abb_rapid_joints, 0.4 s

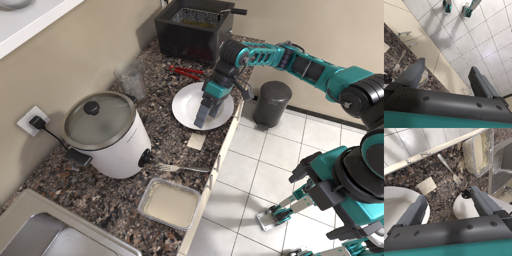R joints -6 73 30 117 -93 87 -106, 409 -405 182, 48 22 -85, 68 52 52, 94. L joints 124 4 -87 86 -56 97 -95, 342 -61 313, 0 0 -100, 0 100 0, 94. Torso joints 245. Camera 565 -45 709, -16 -54 -83, -93 36 -6
T_ROB_R: MoveAbsJ [-6.3,72.8,30.3,116.7,-93.4,86.7,-105.5], vmax, fine, tool0;
T_ROB_R: g_MoveTo 94.0;
T_ROB_L: MoveAbsJ [124.1,4.1,-86.8,86.3,-56.2,96.9,-94.6], vmax, fine, tool0;
T_ROB_L: g_MoveTo 94.0;
Set_torso [245.0];

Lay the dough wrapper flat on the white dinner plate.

T_ROB_R: MoveAbsJ [-9.2,66.4,31.7,118.3,-100.0,84.5,-100.3], vmax, fine, tool0;
T_ROB_L: MoveAbsJ [124.1,4.1,-86.8,86.3,-56.1,97.0,-94.6], vmax, fine, tool0;
